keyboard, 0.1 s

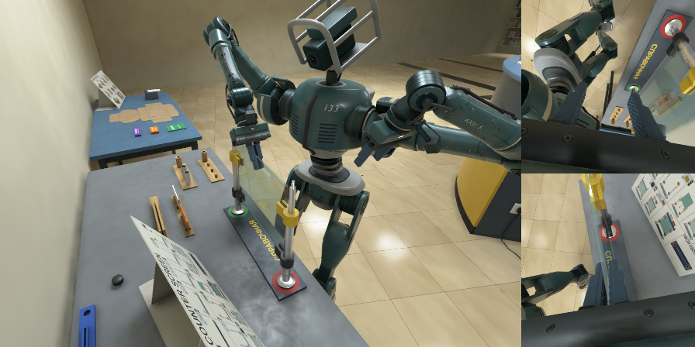R -7 390 685, 25 82 -51, -89 0 -45, 5. L 277 317 593, -19 90 38, -89 1 -46, 56. Base. Camera 721, 0 52 85, 100 0 0

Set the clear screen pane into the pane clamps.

R> z27
